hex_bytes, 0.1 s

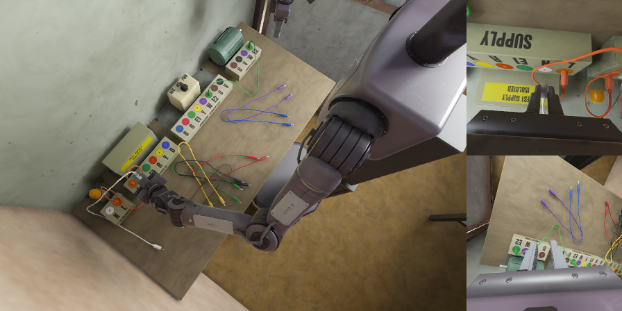R 205 848 706, -1 97 -25, -17 -25 -95, 24. L -316 1021 181, -67 53 52, -61 0 -79, 12. Base. Camera 1939, 4 97 25, 100 -5 0

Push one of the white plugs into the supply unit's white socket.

800800800800800800C8F82C7F7813800800800FFF800800800
